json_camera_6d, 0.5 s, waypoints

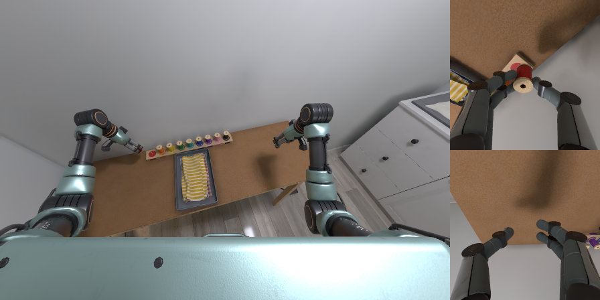R 272 -35 700, -8 34 94, -96 23 -17, 37, tips 0 -28 145, 12 27 147, -12 27 146. L -448 -17 754, 13 39 91, -81 -48 32, 22, tips 0 19 145, 12 -21 147, -12 -19 147. Base. Head 0 56. Camera 732, 0 -56 -83
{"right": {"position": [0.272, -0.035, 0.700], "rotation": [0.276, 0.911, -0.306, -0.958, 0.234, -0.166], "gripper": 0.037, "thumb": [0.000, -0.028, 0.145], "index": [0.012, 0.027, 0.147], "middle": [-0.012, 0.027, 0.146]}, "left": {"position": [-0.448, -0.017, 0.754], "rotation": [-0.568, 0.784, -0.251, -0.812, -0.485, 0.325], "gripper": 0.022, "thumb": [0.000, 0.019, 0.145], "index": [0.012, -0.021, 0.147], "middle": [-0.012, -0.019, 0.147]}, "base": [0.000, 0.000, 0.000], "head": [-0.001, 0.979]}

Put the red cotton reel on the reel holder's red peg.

{"right": {"position": [0.272, -0.035, 0.701], "rotation": [0.276, 0.911, -0.306, -0.958, 0.233, -0.167], "gripper": 0.037, "thumb": [0.000, -0.028, 0.145], "index": [0.012, 0.027, 0.147], "middle": [-0.012, 0.027, 0.146]}, "left": {"position": [-0.411, -0.030, 0.770], "rotation": [-0.584, 0.774, -0.244, -0.800, -0.498, 0.335], "gripper": 0.007, "thumb": [0.000, 0.008, 0.142], "index": [0.012, -0.011, 0.144], "middle": [-0.012, -0.010, 0.144]}, "base": [0.000, 0.000, -0.001], "head": [-0.002, 0.979]}
